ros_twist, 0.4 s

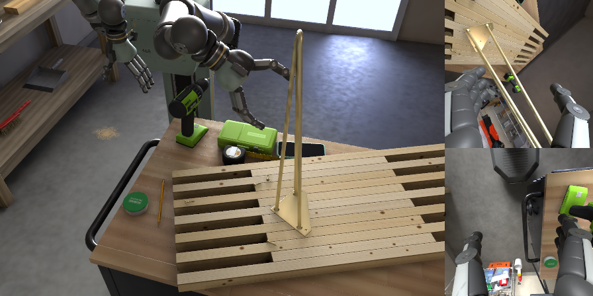R 411 10 197, 0 0 -100, 0 100 0, 126, tips 0 -75 145, 23 74 147, 0 74 147, -23 74 147. L 615 507 366, -13 75 -65, -68 40 61, 112, tips 0 65 145, 23 -64 146, 0 -64 146, -23 -64 146. Camera 1347 617 906, -70 -22 -69, -28 96 -1

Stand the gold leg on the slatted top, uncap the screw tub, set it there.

right_twist: {linear: {x: 0.000, y: -0.001, z: 0.000}, angular: {x: 0.00, y: 0.00, z: 0.00}}
right_gripper: {position: 0.126}
right_thumb: {thumb_x: 0.000, thumb_y: 0.000, thumb_z: 0.000}
right_index: {index_x: 0.000, index_y: 0.000, index_z: 0.000}
right_middle: {middle_x: 0.000, middle_y: 0.000, middle_z: 0.000}
right_ring: {ring_x: 0.000, ring_y: 0.000, ring_z: 0.000}
left_twist: {linear: {x: 0.056, y: -0.025, z: -0.060}, angular: {x: 0.70, y: -0.53, z: 0.30}}
left_gripper: {position: 0.111}
left_thumb: {thumb_x: 0.000, thumb_y: 0.000, thumb_z: 0.000}
left_index: {index_x: 0.000, index_y: 0.000, index_z: 0.000}
left_middle: {middle_x: 0.000, middle_y: 0.000, middle_z: 0.000}
left_ring: {ring_x: 0.000, ring_y: 0.000, ring_z: 0.000}
